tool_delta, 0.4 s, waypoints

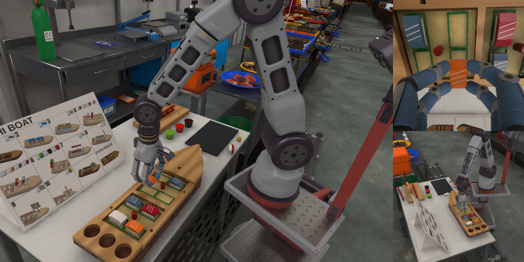R -100 578 635, 0 100 0, -48 0 -88, 21, tips 18 -18 146, 18 19 146, -18 18 146, -18 -19 146. Base. Camera 1507, 5 52 85, 100 -10 0

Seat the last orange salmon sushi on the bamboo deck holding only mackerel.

R500500523500503498485t500505498i500493497m500494498r500506498 B500500500
